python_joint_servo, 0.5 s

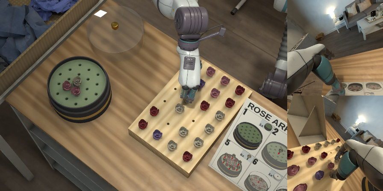R joints -6 75 60 136 78 -75 25, 525 -433 114, 1 0 -100, 99 16 1, 29, tips 21 24 154, 22 92 155, 8 54 93. L joints 116 8 -42 89 36 -115 47, 831 -53 295, 0 0 -100, -100 0 0, 119, tips 21 13 152, 30 -130 154, 6 -130 154. Torso joints 283. Camera 1224 -335 1441, -43 -16 -89, -30 95 -3
right.servo_j([-0.113, 1.314, 1.039, 2.372, 1.361, -1.304, 0.435])
right.gripper.move(0.029)
right.move_thumb(0.021, 0.024, 0.154)
right.move_index(0.022, 0.092, 0.155)
right.move_middle(0.008, 0.054, 0.093)
left.servo_j([2.019, 0.138, -0.733, 1.551, 0.622, -2.007, 0.815])
left.gripper.move(0.119)
left.move_thumb(0.021, 0.013, 0.152)
left.move_index(0.030, -0.130, 0.154)
left.move_middle(0.006, -0.130, 0.154)
torso.move(0.283)

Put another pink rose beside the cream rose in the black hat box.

right.servo_j([-0.125, 1.303, 1.012, 2.372, 1.337, -1.278, 0.433])
right.gripper.move(0.022)
right.move_thumb(0.021, 0.029, 0.154)
right.move_index(0.022, 0.086, 0.155)
